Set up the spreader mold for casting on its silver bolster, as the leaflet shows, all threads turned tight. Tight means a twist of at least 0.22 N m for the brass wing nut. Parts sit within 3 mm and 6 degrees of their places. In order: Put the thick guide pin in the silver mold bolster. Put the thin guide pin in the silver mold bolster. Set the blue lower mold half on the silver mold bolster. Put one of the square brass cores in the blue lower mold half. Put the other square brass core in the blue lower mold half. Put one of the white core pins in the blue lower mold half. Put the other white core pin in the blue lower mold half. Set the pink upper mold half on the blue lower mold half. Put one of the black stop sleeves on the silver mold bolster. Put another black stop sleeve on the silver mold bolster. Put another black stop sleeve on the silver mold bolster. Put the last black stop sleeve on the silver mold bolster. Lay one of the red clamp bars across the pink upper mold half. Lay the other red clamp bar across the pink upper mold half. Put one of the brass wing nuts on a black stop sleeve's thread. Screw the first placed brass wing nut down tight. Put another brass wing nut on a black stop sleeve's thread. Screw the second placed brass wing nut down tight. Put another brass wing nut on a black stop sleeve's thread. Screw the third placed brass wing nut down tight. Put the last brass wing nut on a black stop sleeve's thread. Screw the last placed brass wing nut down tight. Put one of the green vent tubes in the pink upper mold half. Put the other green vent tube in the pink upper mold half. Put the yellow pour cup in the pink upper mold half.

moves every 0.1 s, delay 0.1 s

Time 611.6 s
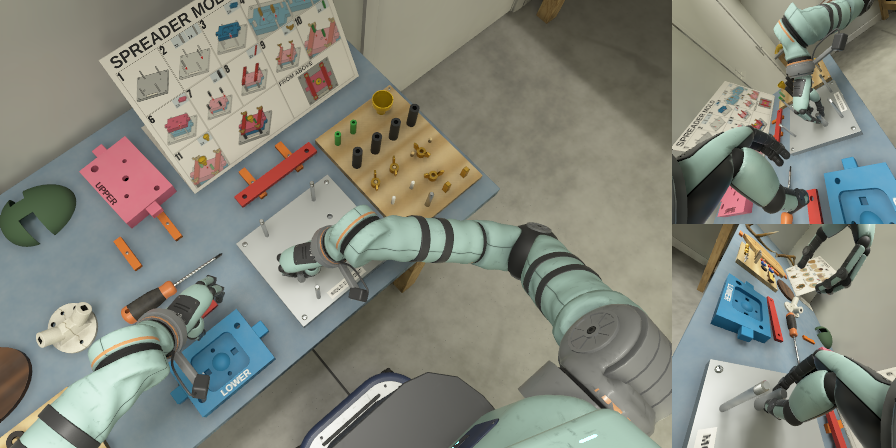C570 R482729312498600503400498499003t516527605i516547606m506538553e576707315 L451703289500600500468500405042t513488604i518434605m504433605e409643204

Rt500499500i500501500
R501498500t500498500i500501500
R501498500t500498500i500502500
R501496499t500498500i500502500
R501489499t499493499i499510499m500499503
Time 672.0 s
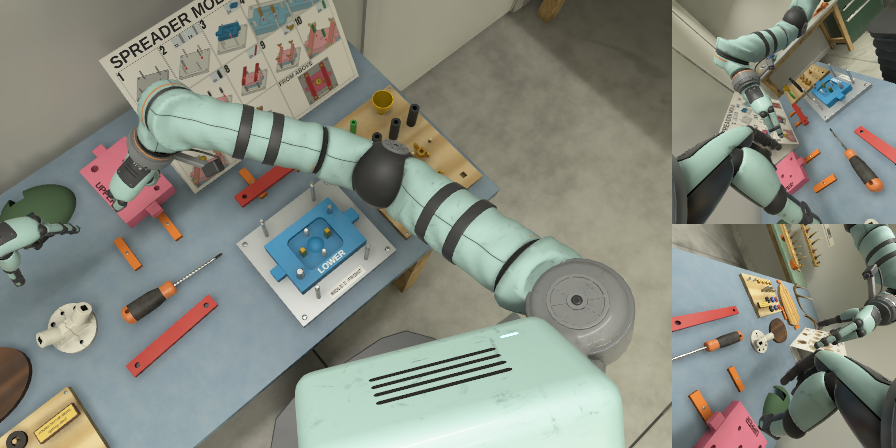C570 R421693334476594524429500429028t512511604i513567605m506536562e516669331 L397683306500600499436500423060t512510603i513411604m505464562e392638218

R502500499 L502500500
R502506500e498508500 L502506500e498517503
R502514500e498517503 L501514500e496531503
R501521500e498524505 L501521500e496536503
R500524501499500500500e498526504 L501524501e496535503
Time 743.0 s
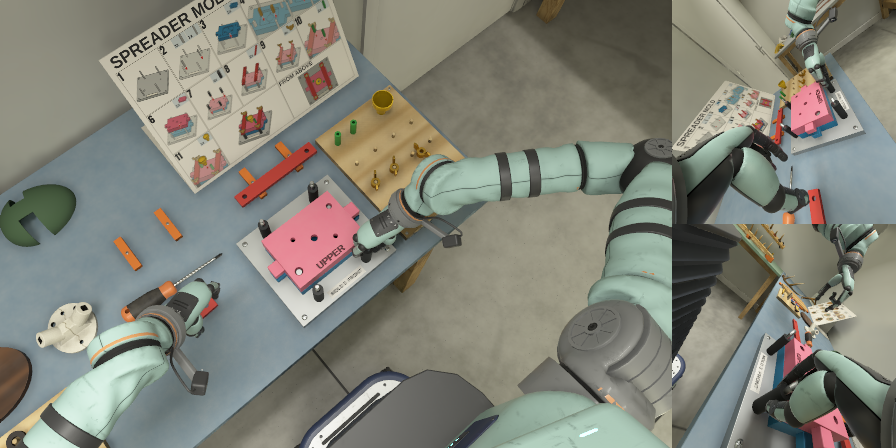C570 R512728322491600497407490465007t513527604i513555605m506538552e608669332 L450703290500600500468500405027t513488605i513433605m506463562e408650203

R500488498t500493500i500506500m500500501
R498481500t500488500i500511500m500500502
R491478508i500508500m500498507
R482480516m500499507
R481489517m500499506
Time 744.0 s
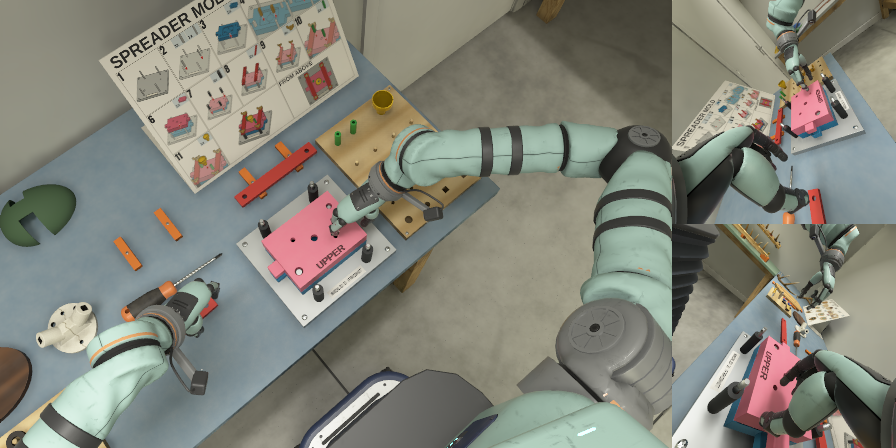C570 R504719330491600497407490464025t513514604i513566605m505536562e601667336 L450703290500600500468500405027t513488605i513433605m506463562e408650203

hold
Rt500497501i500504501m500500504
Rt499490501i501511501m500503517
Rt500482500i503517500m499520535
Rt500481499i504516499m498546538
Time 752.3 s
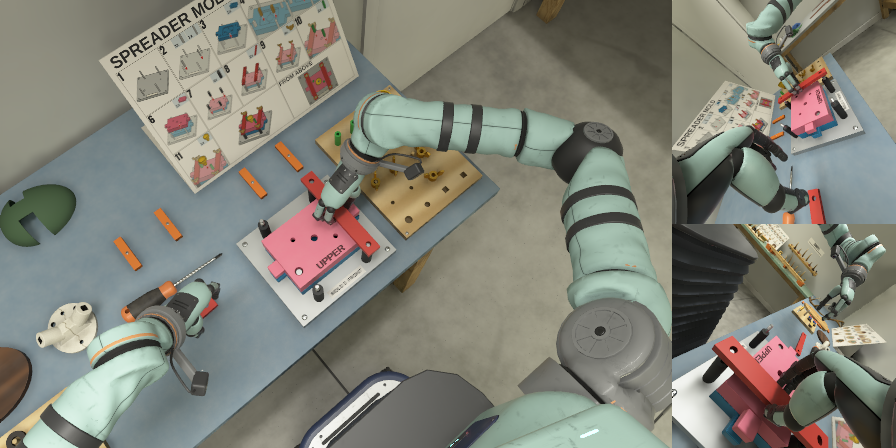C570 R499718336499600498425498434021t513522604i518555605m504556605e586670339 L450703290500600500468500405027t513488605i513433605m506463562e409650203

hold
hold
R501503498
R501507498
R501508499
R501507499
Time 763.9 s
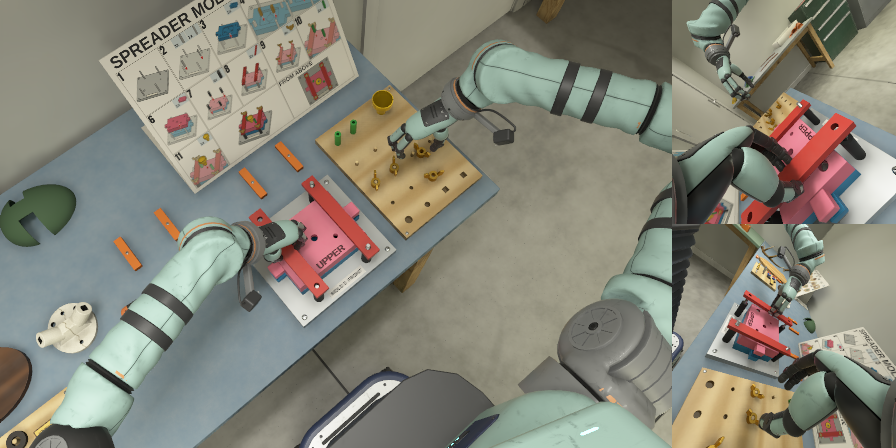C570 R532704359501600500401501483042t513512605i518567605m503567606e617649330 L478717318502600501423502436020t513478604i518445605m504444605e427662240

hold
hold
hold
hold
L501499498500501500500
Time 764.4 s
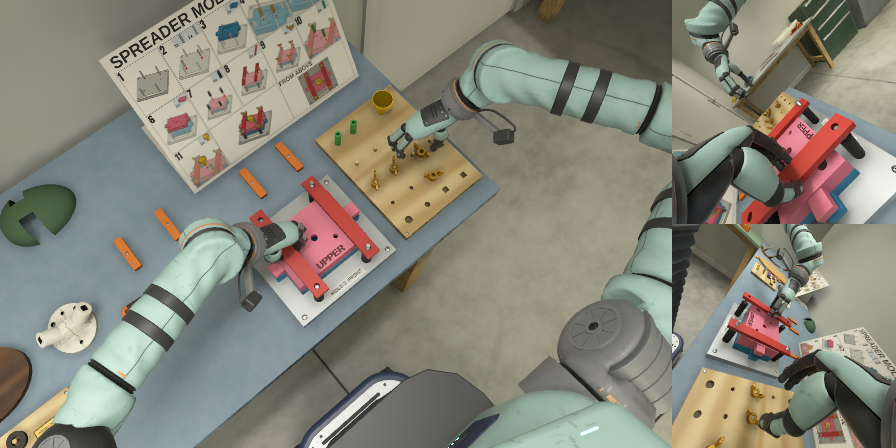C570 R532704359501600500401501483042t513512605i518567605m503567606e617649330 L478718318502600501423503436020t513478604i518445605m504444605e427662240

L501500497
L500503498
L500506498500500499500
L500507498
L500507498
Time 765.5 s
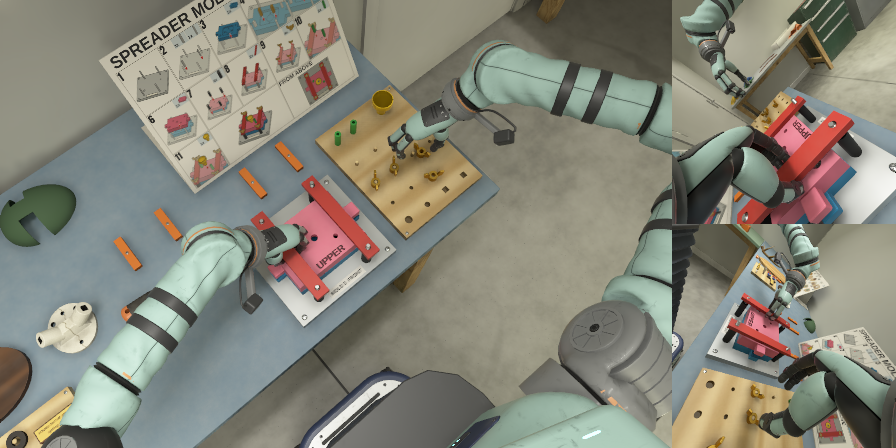C570 R532704359501600500401501483042t513512605i518567605m503567606e617649330 L478721318503600501423503436021t513479604i518445605m504445605e428665239

Lt500501500i500499500m500499500
Lt500502500i500498500m500498500
L500499498t500503500i500498500m500497500
Lt500506500i500495500m500495500
Li500495500
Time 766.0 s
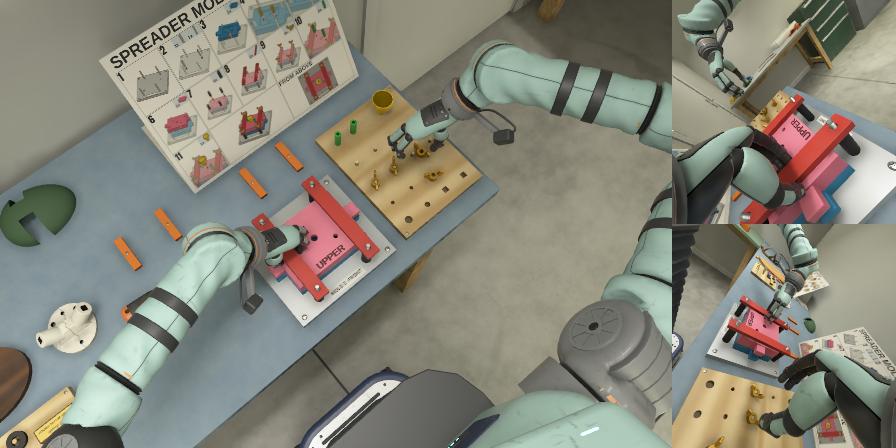C570 R532704359501600500401501483042t513512605i518567605m503567606e617649330 L478722318503600501423503436028t513482604i518441605m504441605e428666239

Lt500503500
hold
Lt500499500m500499500
Lt500499500
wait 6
Lt500503500i500497500m500497500
L500498498
hold
L500498499
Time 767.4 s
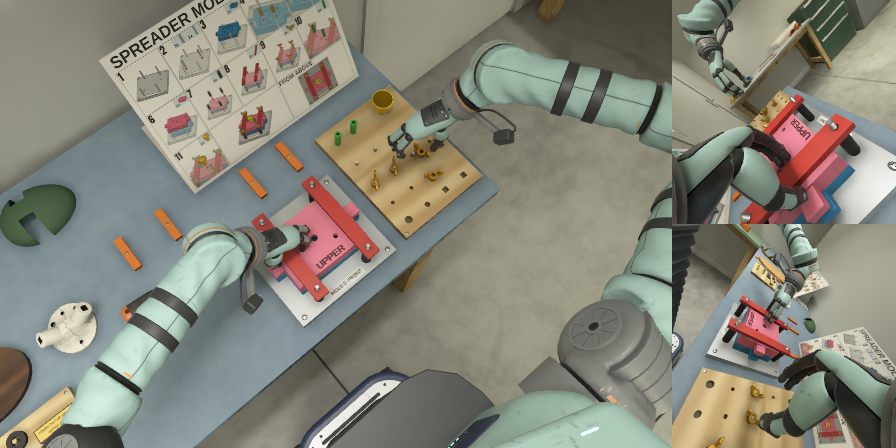C570 R532704359501600500401501483042t513512605i518567605m503567606e617649330 L478722318503600501423503436039t513486604i518435605m504435605e427666239

L500498499
hold
L500497498
L500496498
L500490499
L502485501
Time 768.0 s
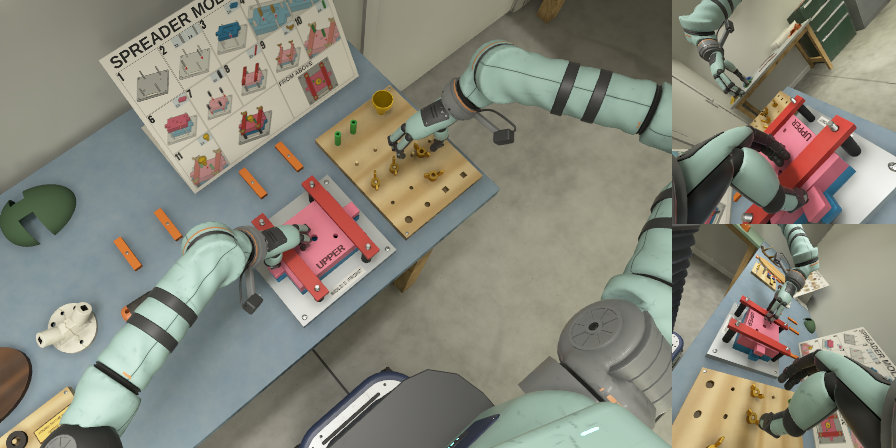C570 R532704359501600500401501483042t513512605i518567605m503567606e617649330 L478720318503600501423503436039t513487604i518435605m504435605e427664239

L510483509
L518483517
L518488517
L514492513
L507496506
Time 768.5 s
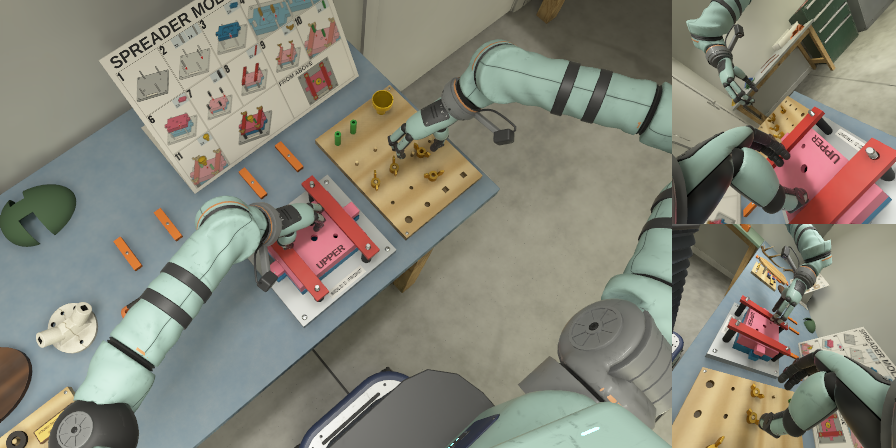C570 R532704359501600500401501483042t513512605i518567605m503567606e617649330 L486714326503600501423503436039t513487604i518435605m504435605e434661247

hold
hold
L500498498
hold
hold
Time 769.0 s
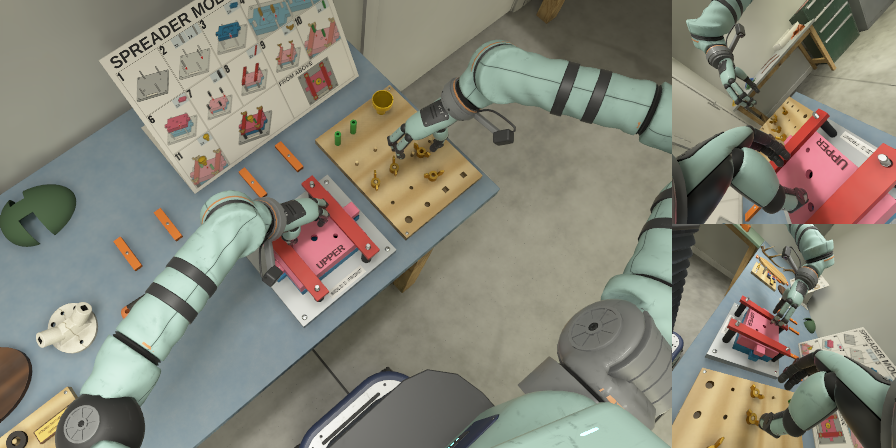C570 R532704359501600500401501483042t513512605i518567605m503567606e617649330 L486713326503600501423503436039t513487604i518435605m504435605e434661247

Lt504499501i500497500m500499501
Lt524487499i501483499m500491502
Lt541468489i503466492m500472502
Lt541451474i504453480m500449489
Lt518443463i504463478m500449480
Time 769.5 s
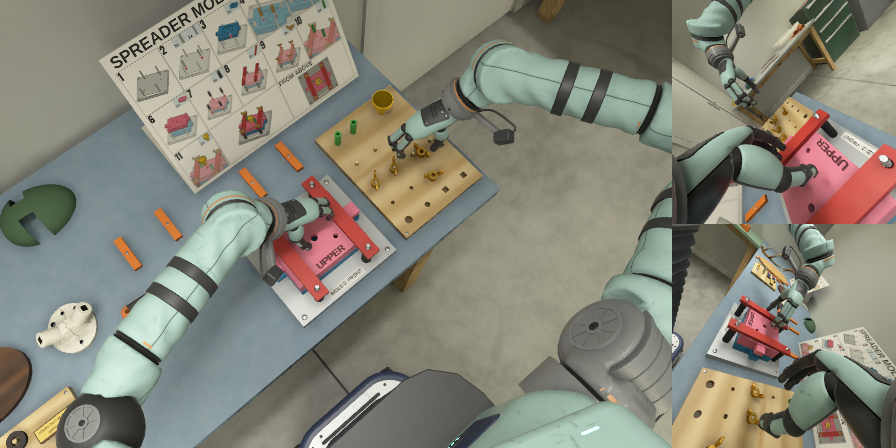C570 R532704359501600500401501483042t513512605i518567605m503567606e617649330 L486714326503600501423503436044t553460596i520401598m504406607e434661247

Lt495453467i502480484m500467480
Lt487472480i501493493
Lt492491494i499500501m500497497
Lt496504505i494519516m500517512
Lt494517511i491547525m499557517
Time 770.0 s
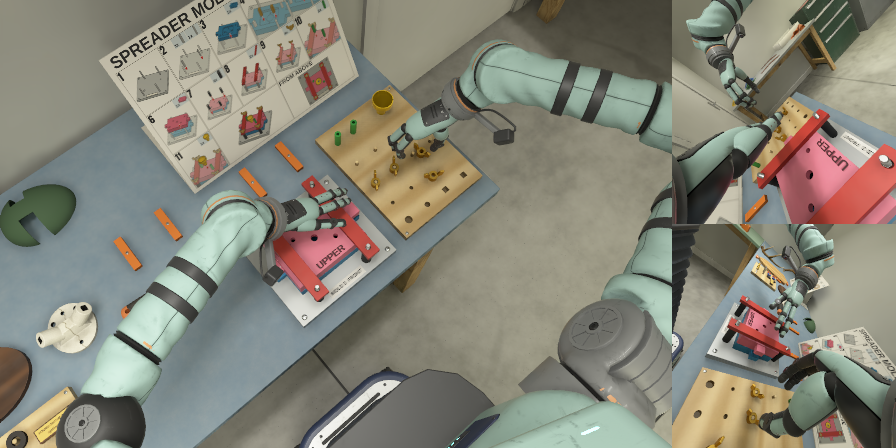C570 R532704359501600500401501483042t513512605i518567605m503567606e617649330 L486714326503600501423503436023t551416565i520385588m504377591e434661247

Lt485529510i494567519m501583490
Lt475537501i498560506m502567465
Lt476532495m503534459
Lt483521495
Lt490510496i500501500
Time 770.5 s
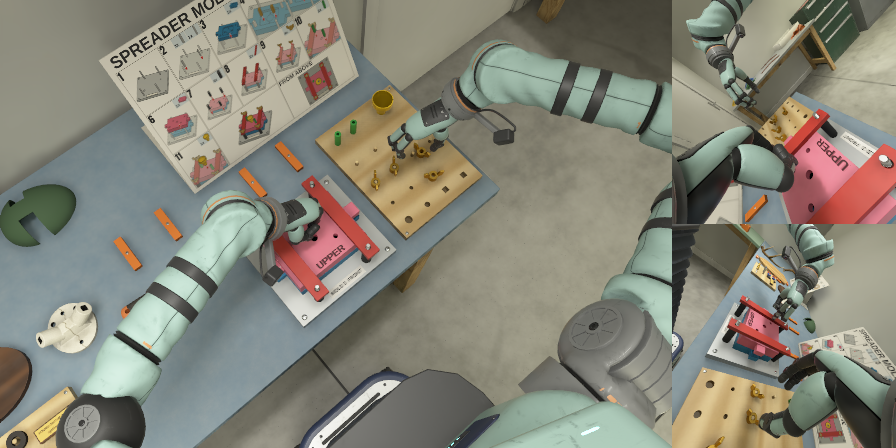C570 R532704359501600500401501483042t513512605i518567605m503567606e617649330 L486714326503600501423503436000t523458570i514457605m505463565e434661247

Lt495504498i500501500
R497500498t500504500i500495500m500495500 L498495496500499500500t498502498
R493503498500501501500i500497500m500498500 L494490492500497500500i500503499
R486514498500502501500t500502500m500498500 L485488483500494501500
R479531499500503501500t500502500i500498500m500498500 L474488472500489501500
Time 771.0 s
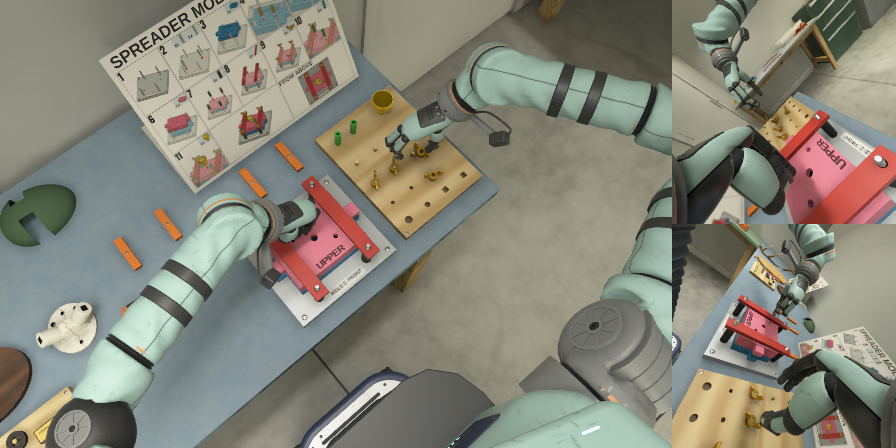C570 R529707359500600500401500485036t513515605i518564605m504564606e615652331 L483711323502600501426502433000t518462567i514459605m505463562e429658244

R475541498500504501500t500507499i500495499m500496499 L467489465500486500500
R474543498501504502500t500502500i500499500m500498500 L465489462499485500500e471480463
R478538498501503502500t500499500 L465490462499484501500
R487529498501502501500m500501500 L465490462499484501500
R494518498t500498500 L465490461499484501500
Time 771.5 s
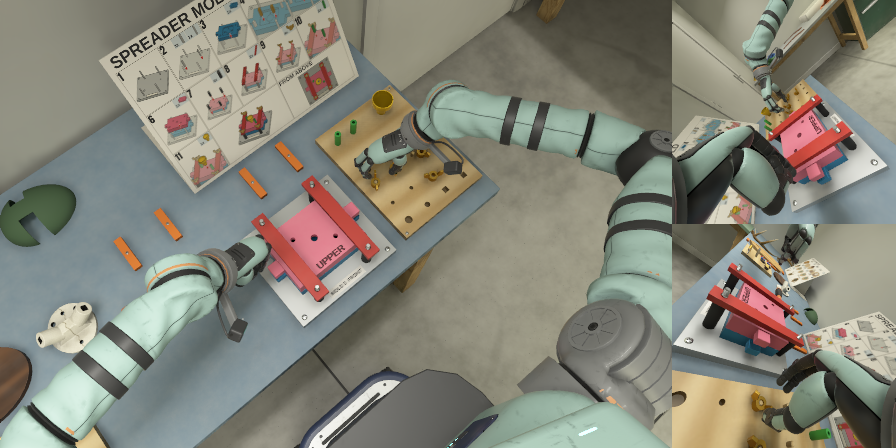C570 R517728359497600499401497490033t513517604i518562605m504562606e606668333 L464706304500600502448502414000t518462567i514460605m505463562e414648222

R498506499501501500500 L466490462498485500500
L471493468498487500500
L479498477499490501500
L487500486499494500500
L495500494499498500500
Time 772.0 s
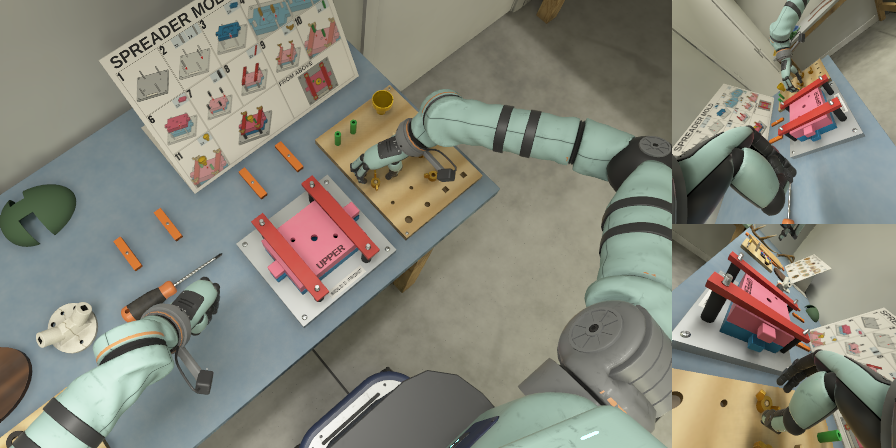C570 R516730359497600500400497491034t512516604i518562605m504562605e605670333 L451703289500600501468500405000t518462567i514460605m505463562e409644204

hold
hold
hold
R501505499t500505500i500495500m500495500
R501512499
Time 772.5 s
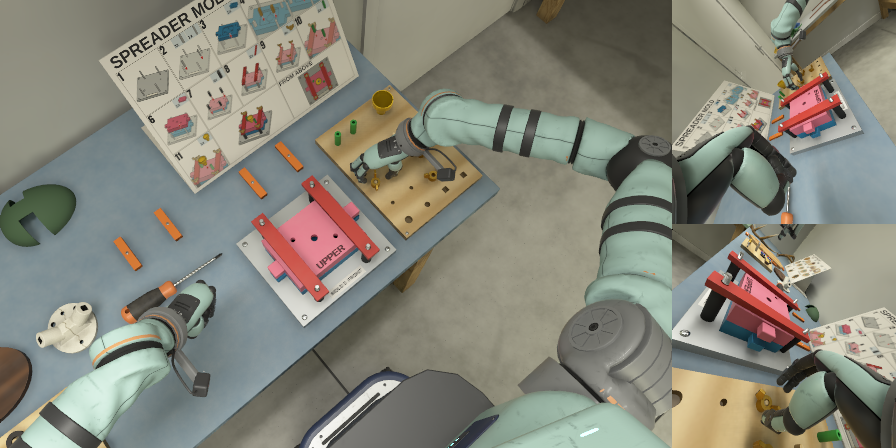C570 R517731359497600500400497491032t513517604i518562605m504561605e605670333 L450704289500600500468500405000t518462567i514460605m505463562e409643204

R501513499t500505500i500495500m500495500
R501511499t500504500i500495500m500495500
R500506499t500504500i500495500m500495500
Rt500504500i500495500m500495500
Rt500504500i500495500m500495500
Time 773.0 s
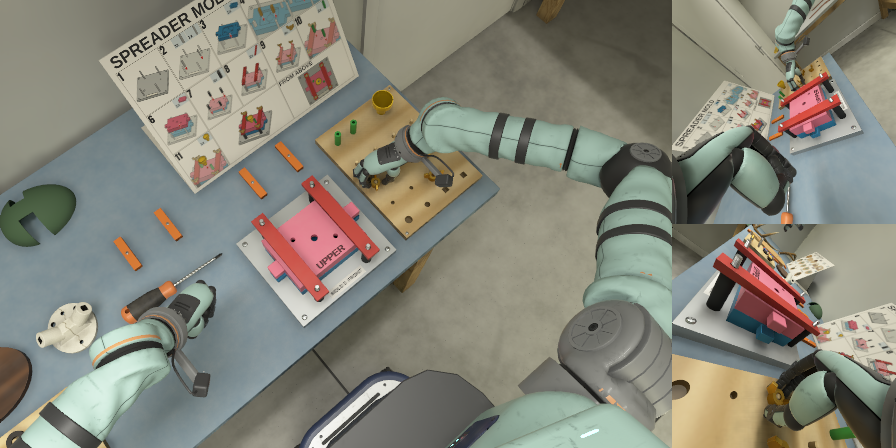C570 R517736359498600500400498491018t513523605i518553605m504553605e604673333 L451703289499600500468500405000t518462567i514460605m505463562e409643204

Rt500505500i500495500m500495500
Rt500505500i500494500m500495500
Rt500506500i500500499m500494500
Rt500506498i500496498m500499499
Rt501512496i499493497m500498498
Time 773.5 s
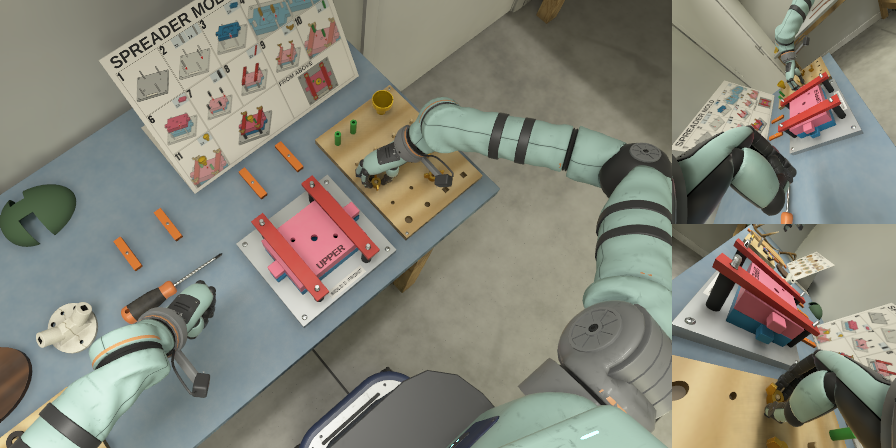C570 R517736359498600500400498491012t513524605i518550605m503548606e604673333 L450704289500600500468500405000t518462567i514460605m505463562e409643204

Rt501517494i499489496m500496497
Rt501517494i499489496m500495497
Ri499489496m500494497
R500498499
R500490499
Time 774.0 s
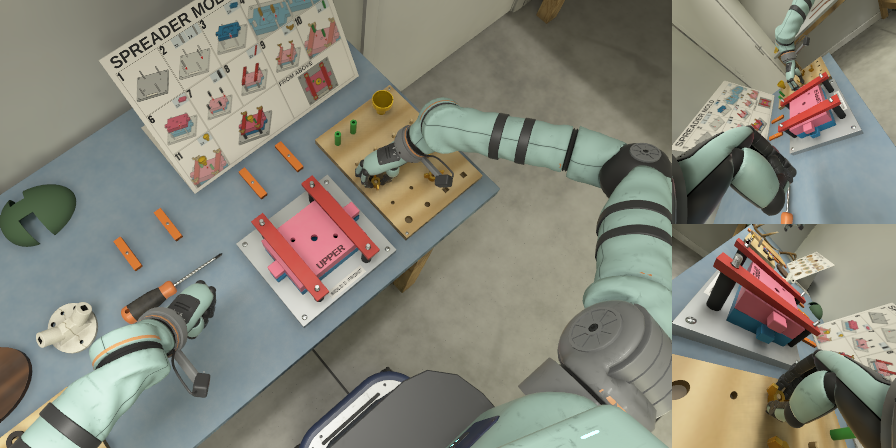C570 R517736359498600500400498491010t513527604i517549605m503549605e604673333 L450704289500600500468500405000t518462567i514460605m505463562e409643204

R500479499t501513496i500490497m501495498
R499467498t501510497i500492498m501496499
R495460496
R483462490500501500500t501512496i499491497m501495498
R471469484t501514495i499490496
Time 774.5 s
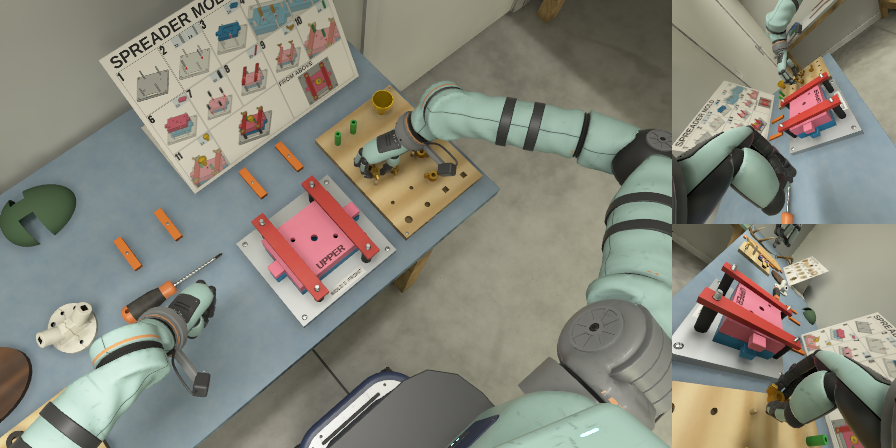C570 R513720357498600500400498492010t513526604i518549606m503549606e604665335 L451703289499600500468500405000t518462567i514460605m505463562e409643204

R462479480499501500500t501513496 L499499499
R457487476t501511497i500492497
R454492475
R453494474500501501500t502513496
R454495474t502515495i499491496
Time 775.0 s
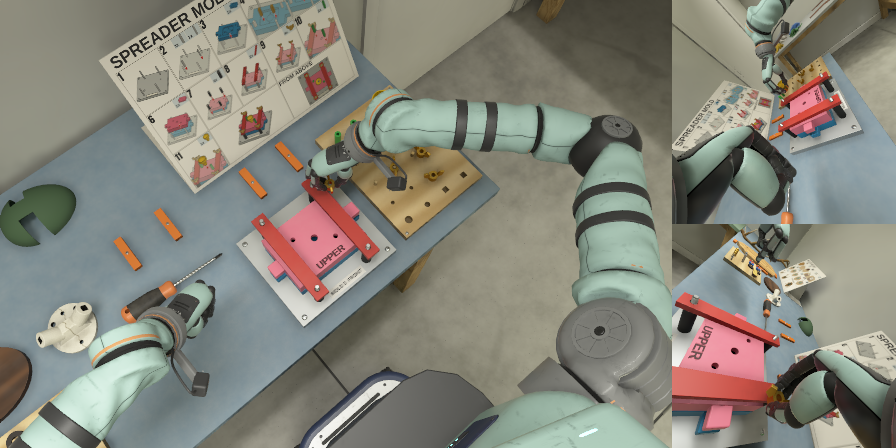C570 R490714345498600499400498493010t512526604i518549605m504549605e586667340 L450704289499600500468500405000t518462567i514460605m505463562e409643204

R455495474501501501500t502517494i499490496m500494497
R455496475
R458498477500501500500
R471502483t503516495
R485506490
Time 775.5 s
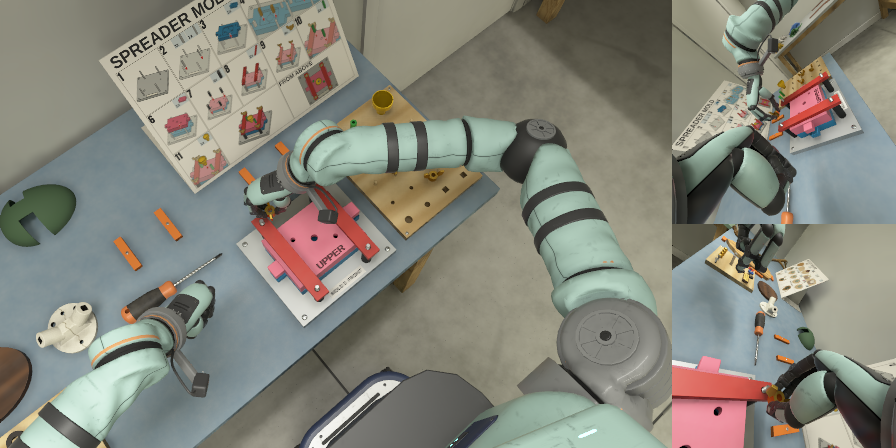C570 R467714333498600500400498495009t512527604i518549605m503548605e565670339 L450704289500600500468500405000t518462567i514460605m505463562e409643204

R495504496t503513496i499491497m500495498
Rt502511497i499493498m500496498
hold
hold
R501499499i499492497
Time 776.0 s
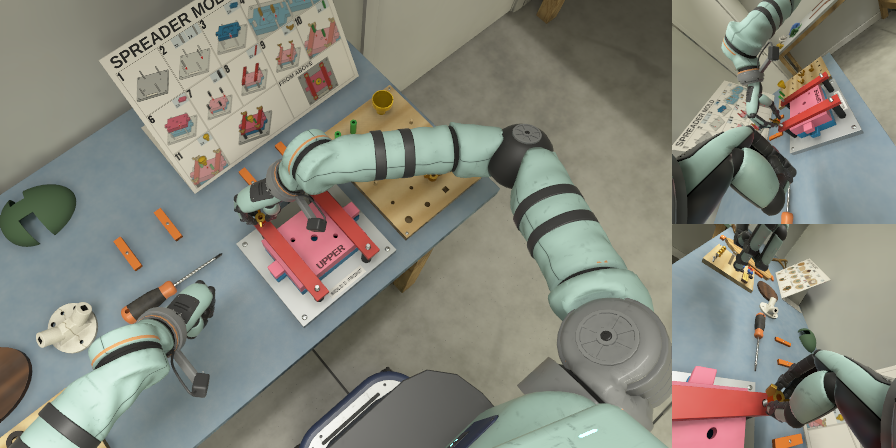C570 R466715332498600500400498495010t513526604i518549606m503548605e563671339 L450704289500600500468500405000t518462567i514460605m505463562e409643204

hold
hold
R502499500
hold
hold
hold
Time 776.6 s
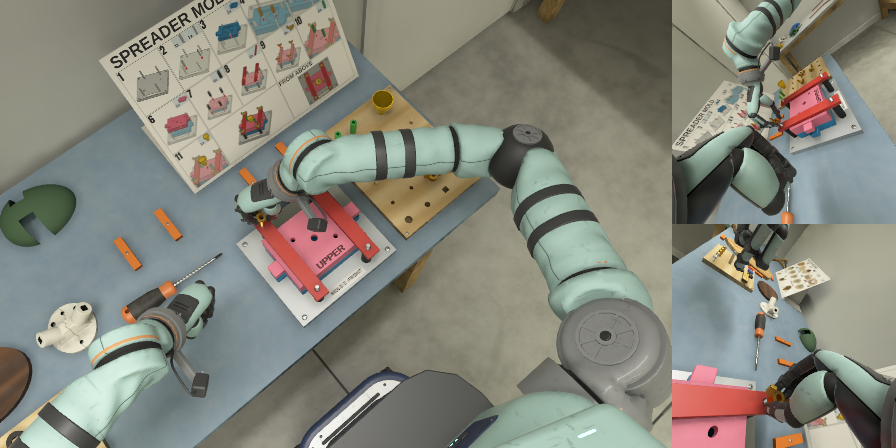C570 R466715332498600500400498495010t512526604i518549605m503548605e564672339 L450704289500600500468500405000t518462567i514460605m505463562e409643204

R500499499499500501500
R500499499498500502500
R500500499
hold
R501501499
R501503499
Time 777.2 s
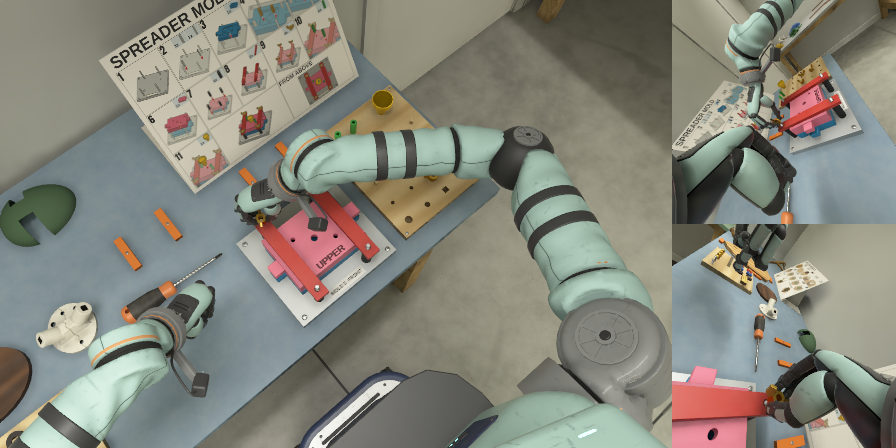C570 R466716332496600498400496495010t512526604i518549605m503548605e564673338 L450704289500600500468500405000t518462567i514460605m505463562e409643204

R501504499
R501504499500503500500
R501503499500515500500
R501501499500528500500t502512497
R501500500500538500500t503514496i499491497
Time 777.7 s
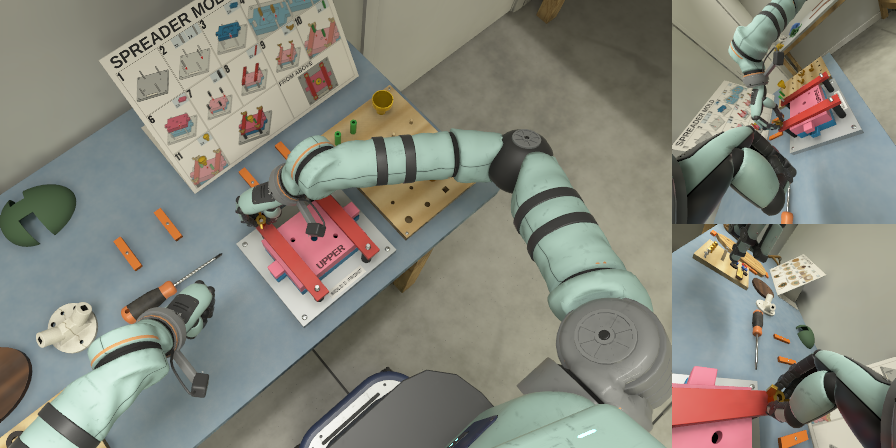C570 R466718332496600498401496510010t512526604i518549605m503548605e564674338 L450704289500600500468500405000t518462567i514460605m505463562e409643204

R501500500501542500500t504515495i499490496m501495498
R501499500501537501500t504516495i499489496
R501499501501527501500
R501499500500515500500
hold
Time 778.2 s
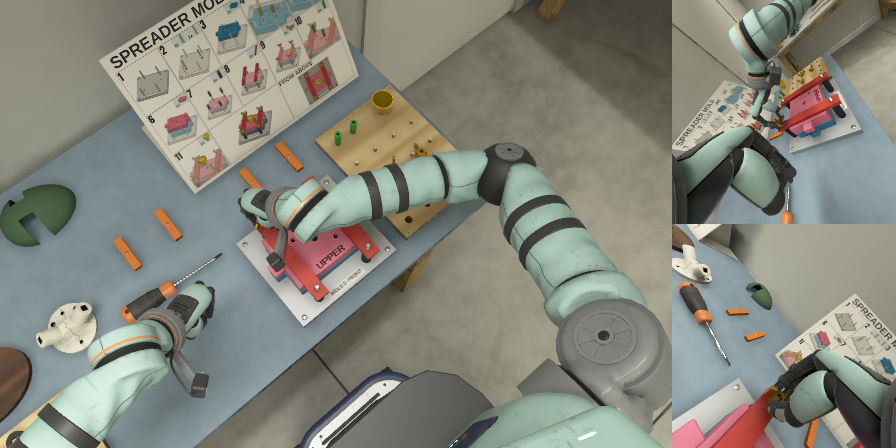C570 R466718332495600501425495566009t512527604i518548605m504548605e558679335 L450704289500600500468500405000t518462567i514460605m505463562e409643204

Rt503513496i499491497
Rt503512496i499492497m500496498
Rt502510497i499494498m500497499
Rt501503499i500498499m500499499
Rt500499500i500501500m500501500
R502498500t500499500i500501500m500501500
Rt500499500i500502500m500502500
R501497500t500498500i500502500m500503500
